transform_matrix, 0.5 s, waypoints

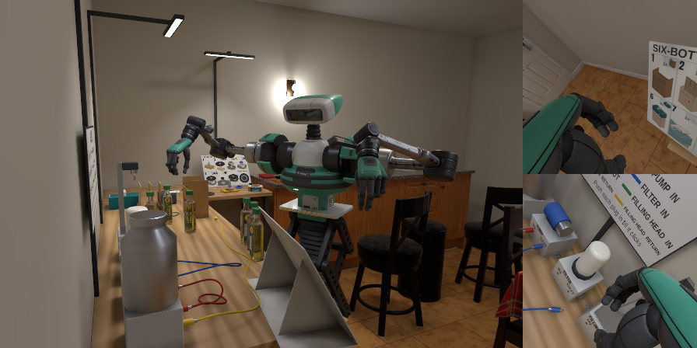R 437 -383 353, 0 0 -100, 100 -4 0, 32, tips 14 23 124, 24 70 125, 6 70 126, -10 40 66, -22 39 59. L 431 371 324, 3 -2 -100, -86 -50 -2, 32, tips 15 -23 124, 24 -70 125, 6 -70 125, -10 -40 66, -22 -40 60. Base. Camera 1365 686 547, -80 -58 -15, -58 81 1
right matrix: 0.040 0.999 0.001 0.437 0.999 -0.040 0.000 -0.383 0.000 0.001 -1.000 0.353; gripper: 0.032; thumb: 0.014 0.023 0.124; index: 0.024 0.070 0.125; middle: 0.006 0.070 0.126; ring: -0.010 0.040 0.066; little: -0.022 0.039 0.059
left matrix: 0.502 -0.864 0.033 0.431 -0.864 -0.502 -0.023 0.371 0.037 -0.017 -0.999 0.324; gripper: 0.032; thumb: 0.015 -0.023 0.124; index: 0.024 -0.070 0.125; middle: 0.006 -0.070 0.125; ring: -0.010 -0.040 0.066; little: -0.022 -0.040 0.060
base: 0.000 0.000 0.000

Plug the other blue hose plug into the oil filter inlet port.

right matrix: 0.040 0.999 0.002 0.436 0.999 -0.040 0.000 -0.383 0.000 0.002 -1.000 0.353; thumb: 0.015 0.023 0.124; little: -0.021 0.040 0.058
left matrix: 0.502 -0.864 0.034 0.431 -0.864 -0.503 -0.023 0.371 0.037 -0.018 -0.999 0.325; little: -0.021 -0.040 0.060
base: -0.024 -0.045 -0.276
